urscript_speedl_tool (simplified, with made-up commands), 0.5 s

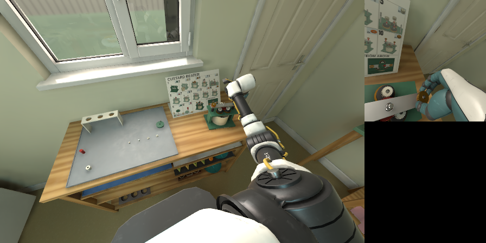R 351 514 636, 0 100 0, 50 0 86, 20, tips 19 29 125, 24 64 126, 6 64 125, -10 43 56, -22 42 51. Base. Head -25 48. Camera 1542, 0 74 67, 100 0 0

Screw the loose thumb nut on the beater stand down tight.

speedl(in_tool([0.000, 0.000, 0.000, 0.00, 0.00, 0.00]), a=5)
rq_move(180)
set_thumb([-0.011, -0.071, 0.026])
set_index([0.006, 0.046, 0.013])
set_middle([0.001, 0.035, 0.012])
set_ring([0.000, 0.000, 0.000])
set_little([0.000, 0.000, 0.000])
set_base([0.000, 0.000, 0.000])
set_head([0.00, 0.00])
